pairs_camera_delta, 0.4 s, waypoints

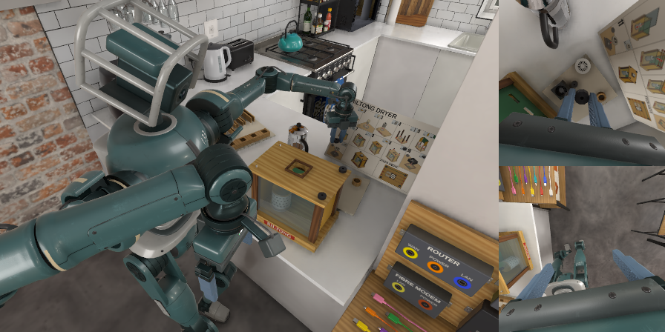R -33 168 514, 0 76 65, -46 58 -67, 110. L 355 -108 1214, 0 76 65, 100 -5 6, 25. Base. Camera 899, 0 -76 -65

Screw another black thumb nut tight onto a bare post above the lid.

R: position x=-1 y=-1 z=+0 rotation rx=-0.1 ry=+0.1 rz=-0.1 | L: position x=-1 y=-1 z=+0 rotation rx=-0.1 ry=+0.1 rz=-0.1 grip=-8 | base forward=-100 left=+27 turn_left=+0.0
